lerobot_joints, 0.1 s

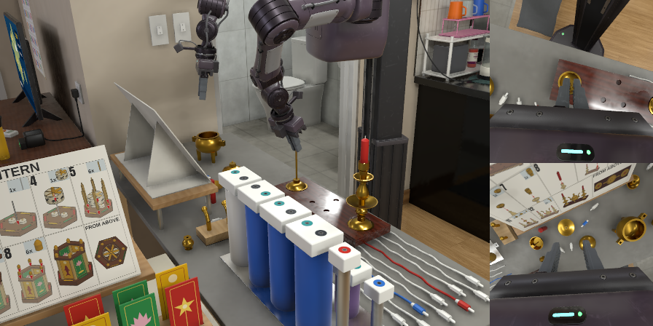R joints 115 23 -122 106 -61 6 -9, 489 -86 333, 17 0 -99, 0 -100 0, 38. L joints 90 30 -133 122 -41 1 -157, 215 76 175, -36 -21 -91, -51 86 0, 5. Torso joints 879. Base. Camera 590 1446 733, -14 -91 -39, -98 17 -5
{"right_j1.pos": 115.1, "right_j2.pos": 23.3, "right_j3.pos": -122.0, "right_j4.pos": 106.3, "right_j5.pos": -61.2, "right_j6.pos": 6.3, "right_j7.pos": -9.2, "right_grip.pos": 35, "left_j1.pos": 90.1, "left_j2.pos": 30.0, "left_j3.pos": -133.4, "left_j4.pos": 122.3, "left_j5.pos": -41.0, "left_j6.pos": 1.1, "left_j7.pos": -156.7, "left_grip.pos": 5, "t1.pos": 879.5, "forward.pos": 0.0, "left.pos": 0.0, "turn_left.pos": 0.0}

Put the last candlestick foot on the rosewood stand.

{"right_j1.pos": 115.1, "right_j2.pos": 23.3, "right_j3.pos": -122.0, "right_j4.pos": 106.3, "right_j5.pos": -61.2, "right_j6.pos": 6.3, "right_j7.pos": -9.2, "right_grip.pos": 35, "left_j1.pos": 90.1, "left_j2.pos": 30.1, "left_j3.pos": -133.5, "left_j4.pos": 122.2, "left_j5.pos": -41.0, "left_j6.pos": 1.2, "left_j7.pos": -156.8, "left_grip.pos": 28, "t1.pos": 879.5, "forward.pos": 0.0, "left.pos": 0.0, "turn_left.pos": 0.0}
